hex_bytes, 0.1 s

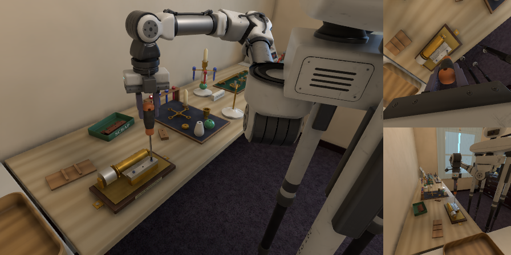R -107 313 562, 0 100 -2, 93 1 36, 31. Base. Camera 1348, 2 54 84, 100 -5 0

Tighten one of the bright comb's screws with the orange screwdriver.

8057F880080C807AD2FF7800800800
